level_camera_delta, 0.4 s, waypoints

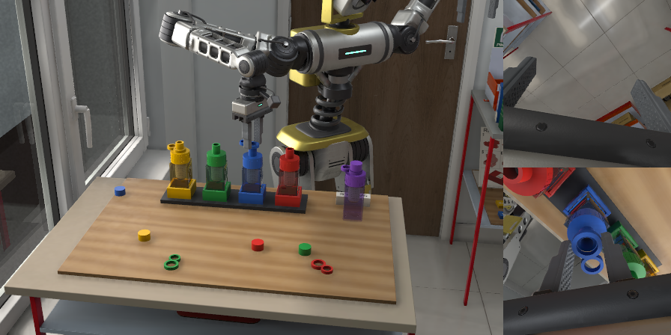R 4 658 1591, 0 100 0, -62 0 -79, 33. L 640 392 1885, 0 100 0, 88 0 48, 110. Base. Camera 847, 0 42 91, 100 0 0

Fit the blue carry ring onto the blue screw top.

R500504500500500500496 B500500500
